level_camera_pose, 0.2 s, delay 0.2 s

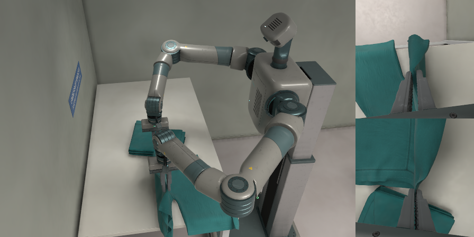R -117 1067 1177, 0 100 0, -99 0 -14, 3. L -54 993 841, 0 100 0, -98 0 -20, 10. Base. Camera 2007, 0 60 80, 100 1 0
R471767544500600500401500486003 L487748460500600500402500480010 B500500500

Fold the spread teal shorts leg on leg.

R472767545500600500401500485002 L488748461500600501402500480005
